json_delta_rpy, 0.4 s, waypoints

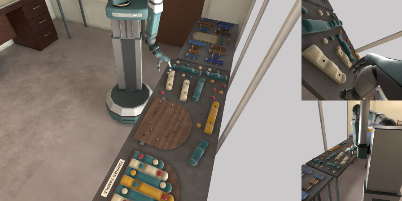R 389 322 105, 38 -2 -93, 40 91 14, 56, tips 15 11 124, 21 82 125, 4 83 125. Base. Camera 1493 226 997, -67 0 -74, -2 100 2

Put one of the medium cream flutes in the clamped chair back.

{"arm": {"position": {"x": -14.0, "y": 62.2, "z": -39.6}, "rotation": {"roll": -8.0, "pitch": -0.5, "yaw": 12.9}, "thumb": {"thumb_x": -0.1, "thumb_y": -0.4, "thumb_z": 0.0}, "index": {"index_x": 0.0, "index_y": 0.2, "index_z": 0.0}, "middle": {"middle_x": 0.0, "middle_y": 0.2, "middle_z": 0.0}}}
